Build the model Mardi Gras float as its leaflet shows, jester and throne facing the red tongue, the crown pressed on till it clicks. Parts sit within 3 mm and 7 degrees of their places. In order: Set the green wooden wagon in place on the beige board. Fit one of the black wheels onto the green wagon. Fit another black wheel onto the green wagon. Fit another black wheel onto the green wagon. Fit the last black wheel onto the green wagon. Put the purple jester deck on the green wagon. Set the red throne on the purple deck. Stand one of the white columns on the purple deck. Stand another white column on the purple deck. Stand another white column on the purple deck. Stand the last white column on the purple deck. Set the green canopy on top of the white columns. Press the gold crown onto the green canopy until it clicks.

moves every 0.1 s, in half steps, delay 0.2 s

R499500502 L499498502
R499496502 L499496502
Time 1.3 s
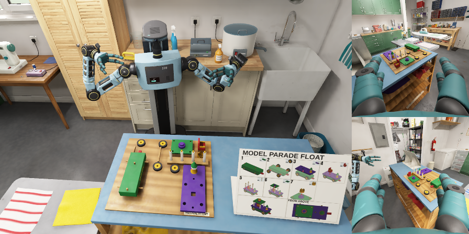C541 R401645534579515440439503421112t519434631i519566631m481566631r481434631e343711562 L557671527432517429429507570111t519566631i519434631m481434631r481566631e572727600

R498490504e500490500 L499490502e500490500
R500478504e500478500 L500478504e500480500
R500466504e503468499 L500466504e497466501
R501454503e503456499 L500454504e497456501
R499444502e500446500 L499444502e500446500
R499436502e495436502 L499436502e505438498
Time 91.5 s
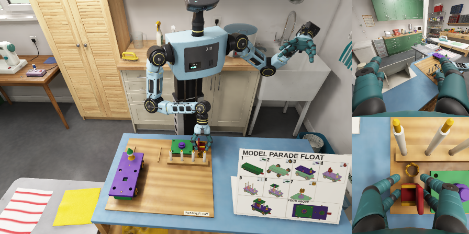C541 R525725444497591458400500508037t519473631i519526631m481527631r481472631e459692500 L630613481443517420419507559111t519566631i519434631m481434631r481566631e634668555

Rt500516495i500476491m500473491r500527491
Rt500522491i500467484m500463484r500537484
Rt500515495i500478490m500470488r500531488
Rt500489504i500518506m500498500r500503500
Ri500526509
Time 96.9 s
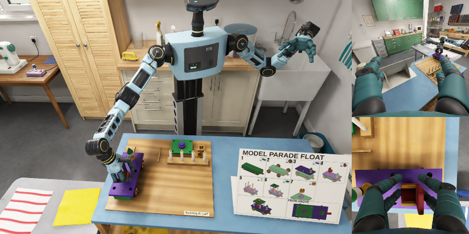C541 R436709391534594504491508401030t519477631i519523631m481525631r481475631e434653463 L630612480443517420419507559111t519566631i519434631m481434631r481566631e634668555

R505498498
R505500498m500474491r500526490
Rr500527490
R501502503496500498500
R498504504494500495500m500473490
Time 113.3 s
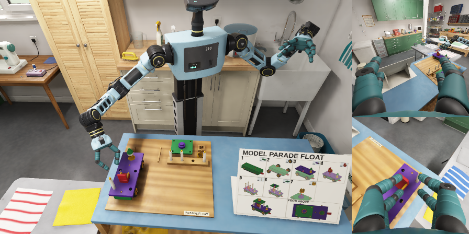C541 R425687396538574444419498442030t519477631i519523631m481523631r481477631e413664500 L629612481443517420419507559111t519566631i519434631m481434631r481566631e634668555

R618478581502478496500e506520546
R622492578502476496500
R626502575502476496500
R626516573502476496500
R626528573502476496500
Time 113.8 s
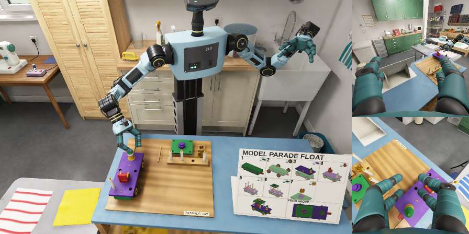C541 R449683413546574451428499431030t519477631i519523631m481523631r481477631e415669511 L630612481443517420419507559111t519566631i519434631m481434631r481566631e634668555

R621544571502478496500
R615562565502480496500
R595580555500482496500
R570596543
R542594528501492498500
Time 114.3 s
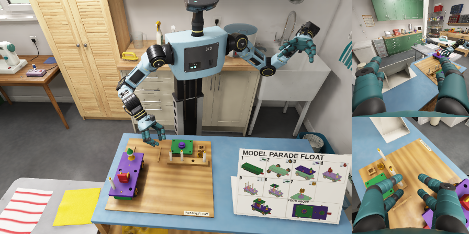C541 R475693427554574459439500421030t519477631i519523631m481523631r481477631e419674519 L630612481443517420419507559111t519566631i519434631m481434631r481566631e634668555

R520582517
R507556508500498500500
R502530505
hold
hold
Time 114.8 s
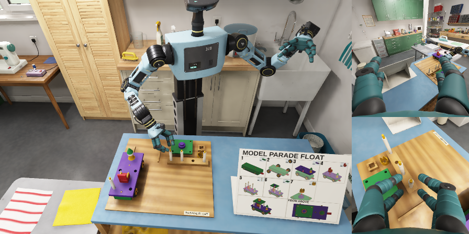C541 R480709431556573461442500419030t519477631i519523631m481523631r481477631e423677523 L630612480443517420419507559111t519566631i519434631m481434631r481566631e634668555

hold
hold
hold
R497498501
R496498500
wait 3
R499514502
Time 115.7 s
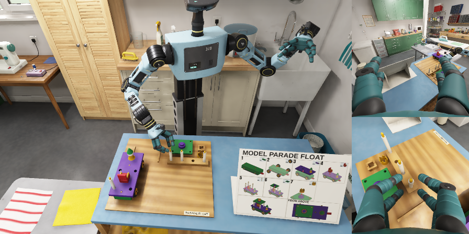C541 R480709431556573461442500419030t519477631i519523631m481523631r481477631e422677523 L630612480443517420419507559111t519566631i519434631m481434631r481566631e634668555

R499530502t500505500i500494500m500495500r500505500
R497548501
R497554501m500495500
R497550501t500505500i500494500m500495500r500505500
R499538502t500504500i500494500m500495500r500505500
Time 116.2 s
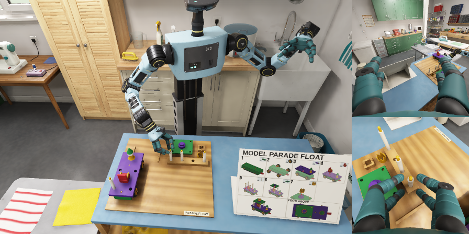C541 R480716430556573461442500419021t519481631i519518631m481519631r481481631e424678524 L630612481443517420419507559111t519566631i519434631m481434631r481566631e634668555

R499522502t500505500i500494500m500495500r500505500
R499510502t500505500i500494500m500495500r500505500
Rt500502500i500497500m500495500r500505500
Rt500499500i500499499m500495500r500505500
Rm500495500r500505500
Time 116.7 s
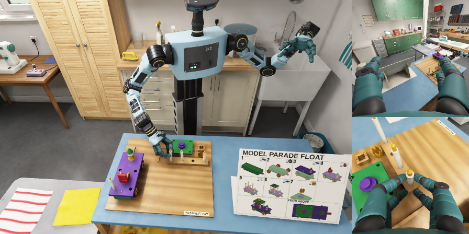C541 R480721430556573460442500419011t519486631i519513632m481512631r481488631e425679525 L630612481443517420419507559111t519566631i519434631m481434631r481566631e634668555

Rm500495500r500505500
Rm500495500r500505500
Rt500503499i500496499m500498499r500502499
Rt500506498i500492497m500494497r500506497
Rt500509497i500487495m500489494r500510494
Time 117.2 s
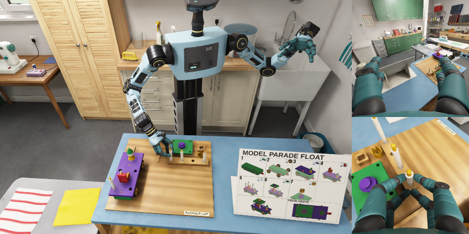C541 R480721430556573461442500419012t519485631i519513631m481507631r481493631e425679525 L630612480443517420419507559111t519566631i519434631m481434631r481566631e634668555

Rt500509497i500487495m500489494r500511494
R499496502i500486495
R499476502m500489495
R497450501
R492416498500504500500i500487494
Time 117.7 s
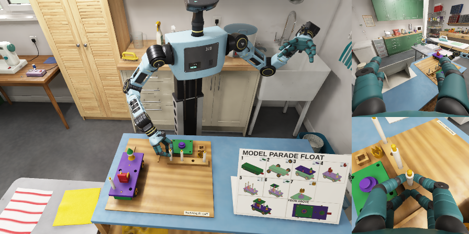C541 R480720430556573460442500419009t519487631i519512631m481506630r481494630e425679524 L630612480443517420419507559111t519566631i519434631m481434631r481566631e634668555

R483392494498508499500
R463384484498518499500
R439392469500530500500
R412418453500538500500e483486480
R390446439500544500500e488490480
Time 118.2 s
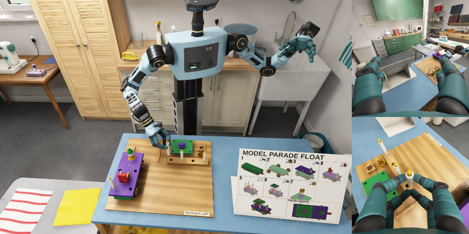C541 R475699427552573455434500425009t519487631i519511631m481506630r481494630e421676522 L630612481443517420419507559111t519566631i519434631m481434631r481566631e634668555

R375476432498546499500e492494480
R372500430498548499500
R379522434500542500500
R393538441500534500500
R424548459499520502500
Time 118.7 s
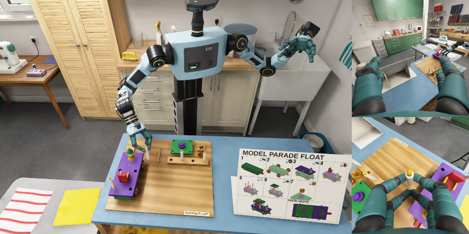C541 R450694413535573442414501449009t519487631i519511631m481506630r481494630e420675518 L630612480443517420419507559111t519566631i519434631m481434631r481566631e634668555

R454550476
R479536492
R492520498
hold
hold
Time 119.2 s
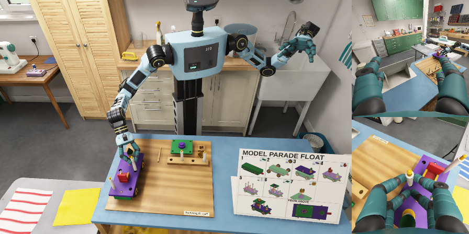C541 R440702406530573439410501457009t519487631i519511631m481506630r481494630e420676516 L630612480443517420419507559111t519566631i519434631m481434631r481566631e634668555

R499500502500502500500
hold
hold
hold
R499502502
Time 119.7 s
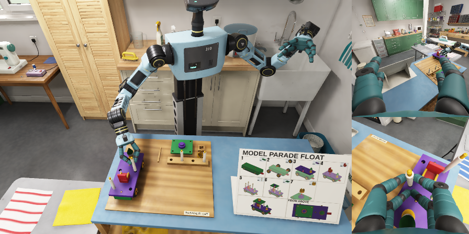C541 R439703406529573438409501458009t519487631i519511631m481506630r481494630e421676516 L630612480443517420419507559111t519566631i519434631m481434631r481566631e634668555

R499504502502500501500
R499508502
R499510502
R499512502
R501512503
R501512503
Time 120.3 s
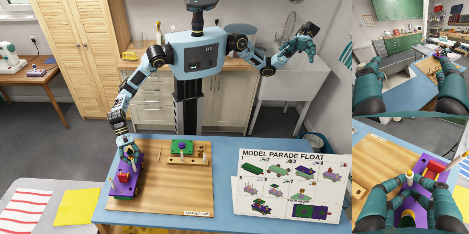C541 R439704406529574439409501458009t519487631i519511631m481506630r481494630e421676515 L630612480443517420419507559111t519566631i519434631m481434631r481566631e634668555

R499512502
R499512502
R499512502
hold
hold
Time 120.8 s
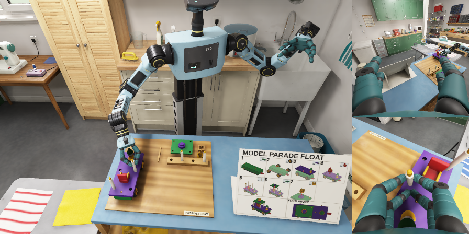C541 R440707406529574439409501458009t519487631i519511631m481506630r481494630e422677516 L630612480443517420419507559111t519566631i519434631m481434631r481566631e634668555

hold
hold
Rt500507498i500489496m500491496r500508496
Rt500502499i500496498m500497498r500503498
Rt500499500i500501500m500501500r500499500
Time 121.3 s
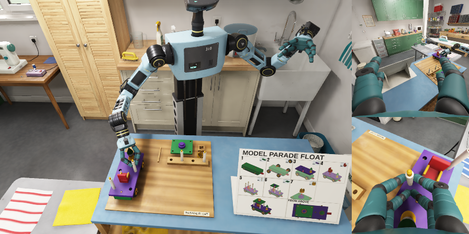C541 R440708406529574439409500458009t519487631i519511631m481506630r481494630e422677516 L630612481443517420419507559111t519566631i519434631m481434631r481566631e634668555

Rt500497500i500503500m500503500r500497500
Rt500495500i500505500m500505500r500495500
Rt500489500i500511500m500514501r500486501
Rt500492500i500509500m500514501r500486501
Rt500496500
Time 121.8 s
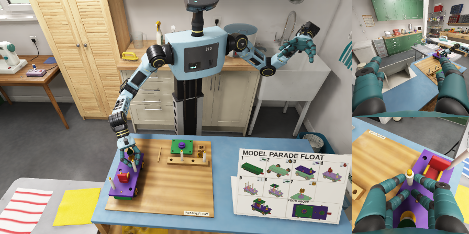C541 R440708406529574439409501458020t519481631i519517631m481511630r481489630e422677516 L630612480443517420419507559111t519566631i519434631m481434631r481566631e634668555

Rm500506500
hold
hold
Rr500499500
hold
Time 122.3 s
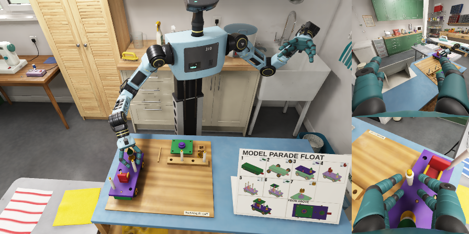C541 R440708406529574439409500458030t519477631i519523631m481522631r481478631e422677516 L630612481443517420419507559111t519566631i519434631m481434631r481566631e634668555

hold
R499496502
R499480502
R499458502
R503428504500498500500
R510404507498496499500
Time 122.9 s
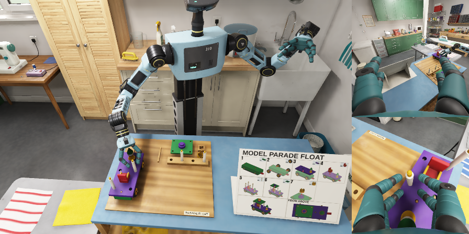C541 R439705406529574439409500458030t519477631i519523631m481523631r481477631e421676516 L630612480443517420419507559111t519566631i519434631m481434631r481566631e634668555

R527390514496488498500e476474486
R545392521495482497500
R572418530495476497500
R595452539495472497500
R611492546494468495500
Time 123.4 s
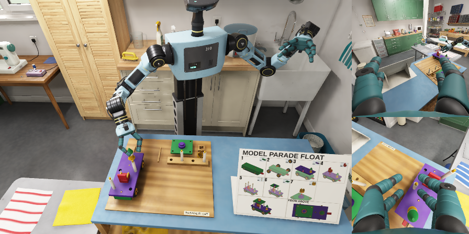C541 R446684409535572440413500450030t519477631i519523631m481523631r481477631e417672513 L630612481443517420419507559111t519566631i519434631m481434631r481566631e634668555

R622522551494466495500
R622546551493466492500
R620558550493466492500
R617570548495466493500
R613578546495466493500
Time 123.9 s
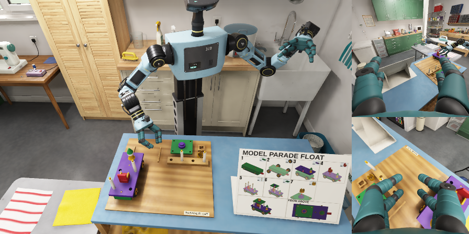C541 R472688420550568446427499431030t519477631i519523631m481523631r481477631e421676518 L630612481443517420419507559111t519566631i519434631m481434631r481566631e634668555

R602582543496472494500
R586580537496480494500
R560572528
R537560519
R515540510
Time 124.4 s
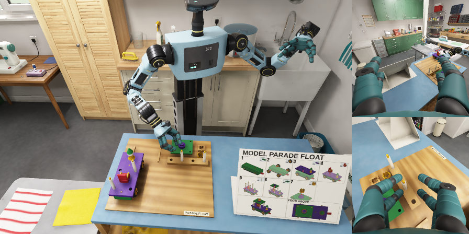C541 R493705428562564454441500419030t519477631i519523631m481523631r481477631e427681522 L630612480443517420419507559111t519566631i519434631m481434631r481566631e634668555

hold
hold
R499500502
hold
R499500502
R499512502
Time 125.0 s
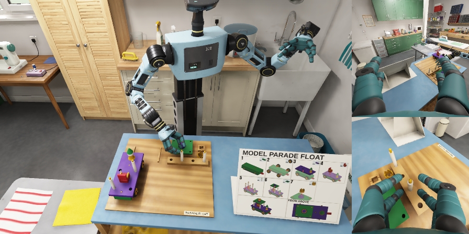C541 R495710429562564455441500419030t519477631i519523631m481523631r481477631e428682523 L630612480443517420419507559111t519566631i519434631m481434631r481566631e634668555

R499528502t500505500i500495500m500495500r500505500
R499544502500498500500
R499552502t500505500i500495500m500495500r500505500
R499548502t500505500i500495500m500495500r500505500
R496538503t500505500i500495500m500495500r500505500
R498524504t500505500i500495500m500495500r500505500
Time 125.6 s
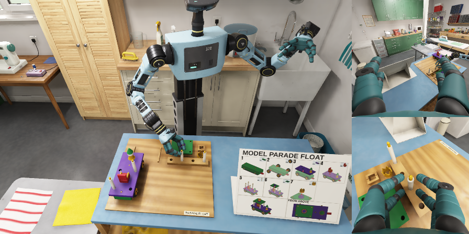C541 R495717429563564455442500419021t519482631i519519631m481518631r481482631e430682524 L630612480443517420419507559111t519566631i519434631m481434631r481566631e634668555

Rt500505500i500495500m500495500r500505500
Rt500505500i500495500m500495500r500505500
Rt499500500i500499500m500495500r500505500
Rt500499500m500495500r500505500
Ri500500499m500495500r500505500
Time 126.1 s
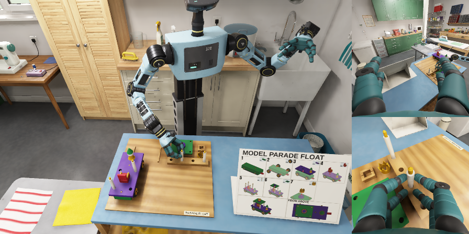C541 R495721429562564455442500419011t519488632i519514632m481511631r481488631e430683524 L630612481443517420419507559111t519566631i519434631m481434631r481566631e634668555

Rm500495500r500505500
Rt500504498i500494498m500497498r500503498
Rt500507497i500489496m500493496r500507496
Rt500510496i500484494m500488493r500512493
Rm500489494r500511494
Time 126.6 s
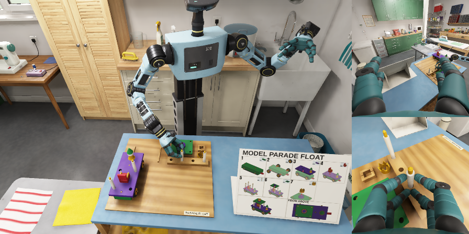C541 R495722429562564455442500419012t519486631i519514631m481507632r481493632e430683524 L630612480443517420419507559111t519566631i519434631m481434631r481566631e634668555

hold
R497496501
R497478501
R497454501
R494420499
